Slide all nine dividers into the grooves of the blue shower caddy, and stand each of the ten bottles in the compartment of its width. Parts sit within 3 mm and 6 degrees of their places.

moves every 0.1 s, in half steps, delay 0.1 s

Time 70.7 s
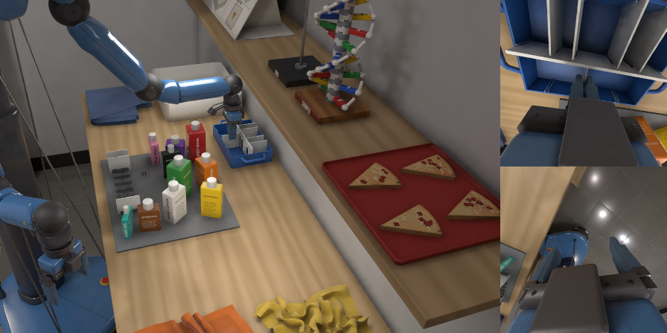C537 R395751460500600500455500411094e337716509 L493772668500600500533500406014e421701636

hold
hold
hold
hold
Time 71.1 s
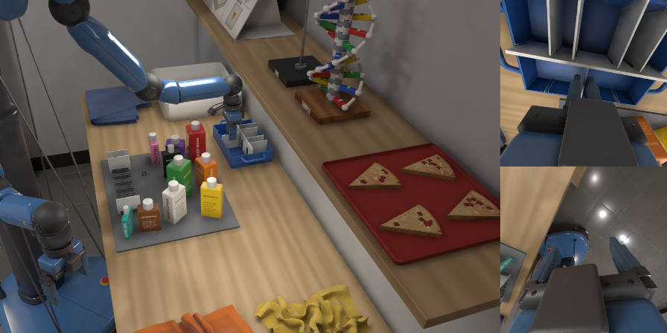C537 R395751460500600500455500411094e337716509 L493772668500600500533500406014e421701636

L500484500
L500468498
L499460496
L496458488
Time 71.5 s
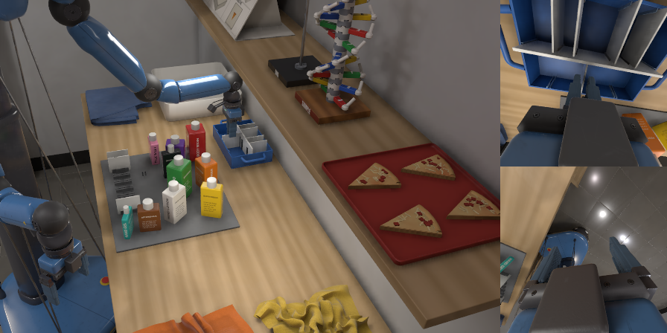C537 R395751460500600500455500411094e337716509 L493768668500600500533500406014e420702636

L492456465
L483458438500500498500
L472464419
L463470411
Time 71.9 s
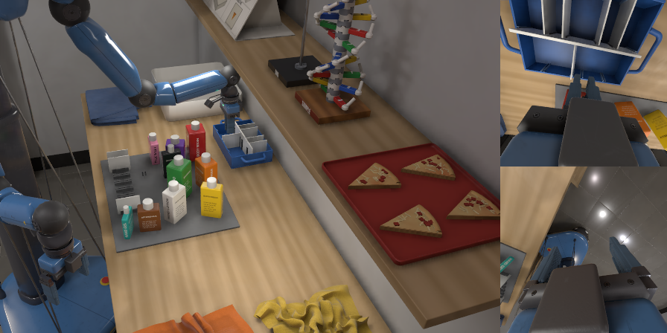C537 R395750460500600500455500411094e337716509 L490758658501600500533500406014e416705632

L454476408500500500500
L446482410500502498500
L437488415
L430492421
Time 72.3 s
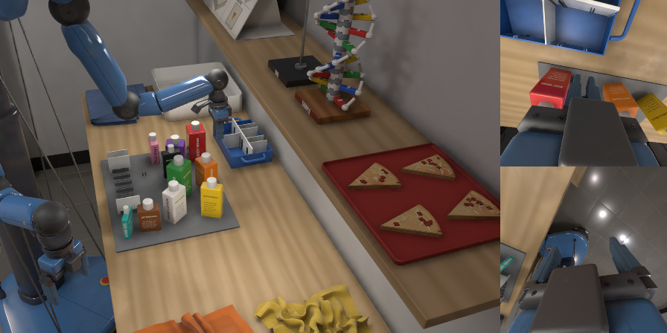C537 R395751460500600500455500411094e337716509 L479753639502600501532500405014e404712622

L425494427
L420496432
L416498435498500500500
L414500437
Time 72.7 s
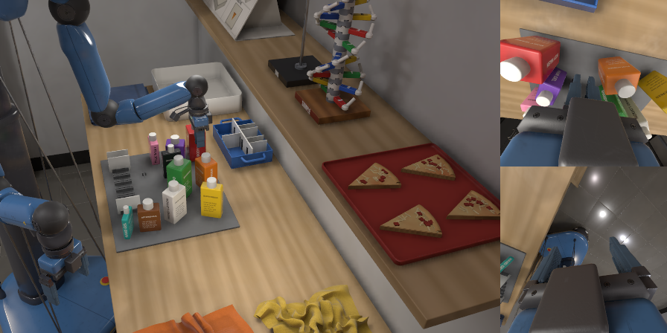C537 R395751460500600500455500411094e337716509 L463752623503600501532500405014e387717616

L413502440
L411504442
L409504442
L411506442
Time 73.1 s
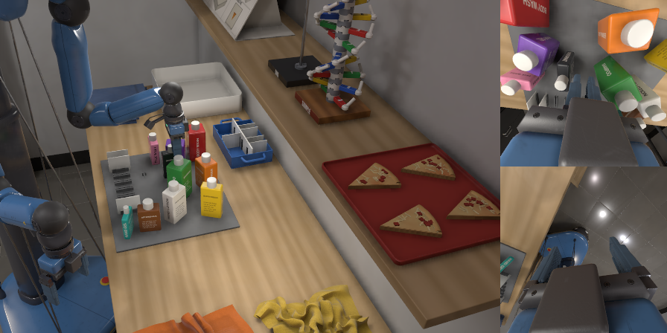C537 R395751460500600500455500411094e337716509 L443752610503600500532499405014e368717615

L413508442
L415510439
L418512435496502503500
L423514430
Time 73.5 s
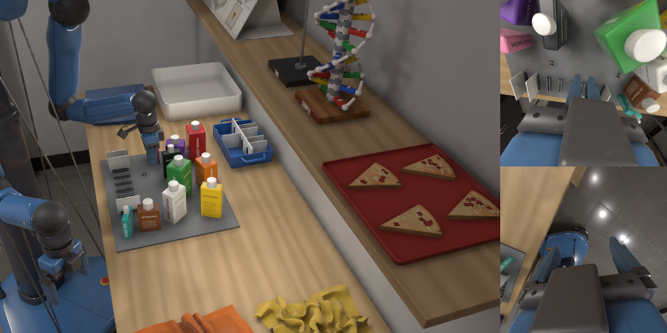C537 R395751460500600500455500411094e337716509 L424754596503600500532499405014e351715622

L432516422498500502500
L445520414
L463524413501500504500
L480526420
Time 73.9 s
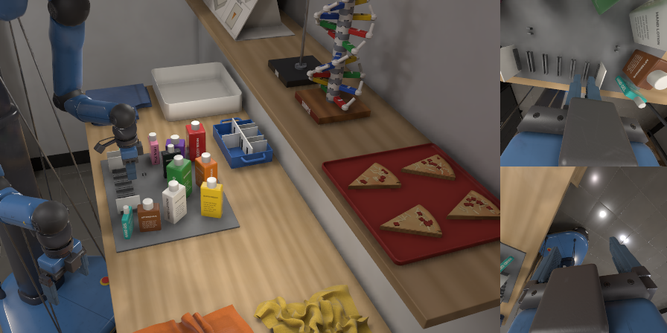C537 R395750460500600500455500411094e337716509 L410757579502600500531500405014e352713634

L494526440
L500526462
L501520480
L501514494
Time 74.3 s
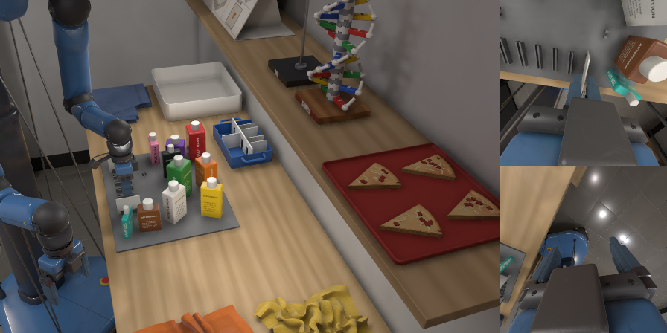C537 R395751459500600500455500411094e337716509 L409763568500600500531500405014e361715631

hold
hold
hold
R500500500
hold
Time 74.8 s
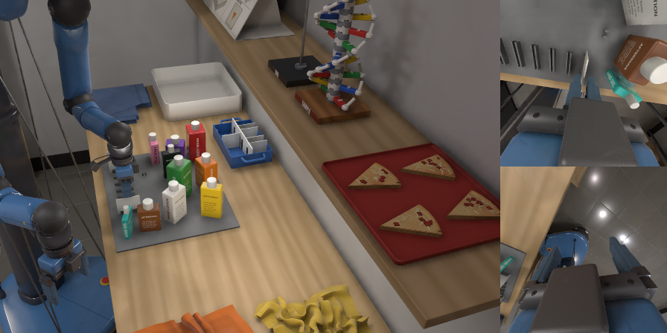C537 R395751460500600500455500411094e337716509 L409764568500600500531500405014e361715631

hold
L500514500
L502528500
L502532500
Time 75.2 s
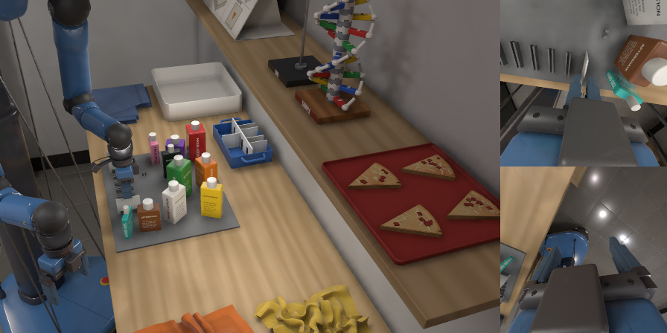C537 R395751460500600500455500411094e337716509 L409766568500600500531500405014e361715631

L500530500
L500518500
hold
hold
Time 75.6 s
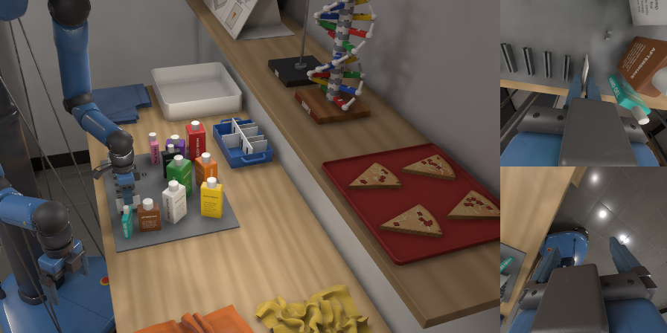C537 R395751460500600500455500411094e337716509 L409771567500600500531500405014e361715631

L500500500500500500486
hold
hold
L500500500
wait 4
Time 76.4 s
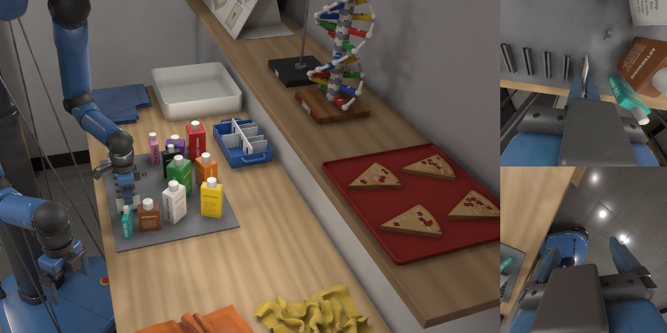C537 R395751460500600500455500411094e337716509 L409772567500600500531500405004e361715631

hold
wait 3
L500486500
L500472500
L501468504
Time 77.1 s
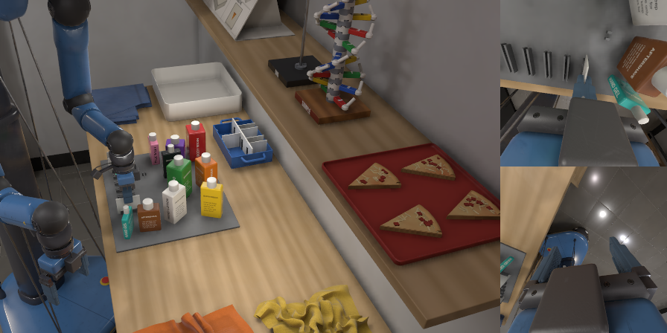C537 R395751460500600500455500411094e337716509 L409771568500600500531500405002e361715631

L504472513
L518476537
L533478561
L542478578
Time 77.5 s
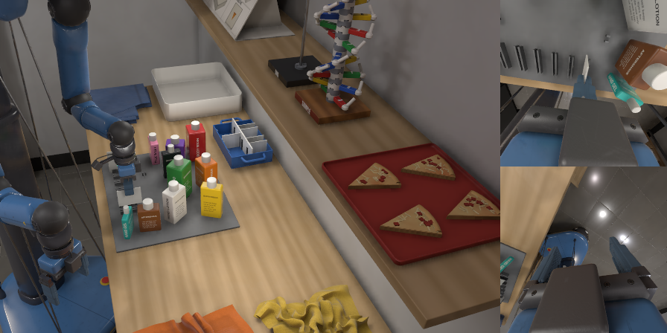C537 R395751460500600500455500411094e337716509 L411764571500600500531500405002e359715631

L549478585
L555480586
L561480583
L568482580
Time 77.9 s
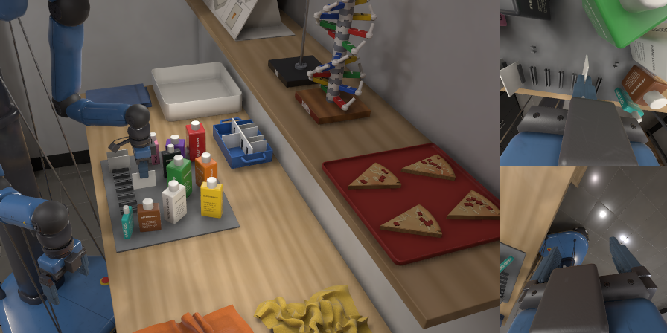C537 R395750460500600500455500411094e337716509 L422759589500600499531499405002e352714626

L573482575
L579484570502498500500
L582484565
L587486560
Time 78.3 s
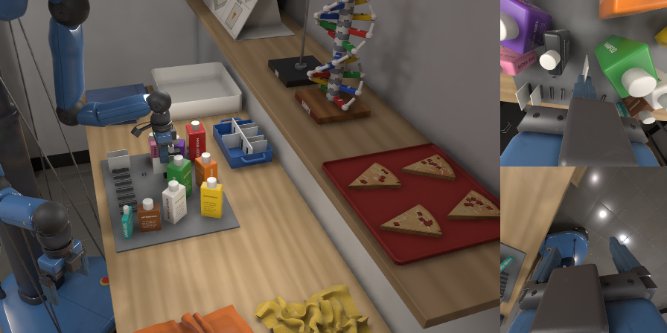C537 R395751460500600500455500411094e337716509 L437756606500600499532499405002e361717617

L591486556
L590488554
L592488553
L591490556
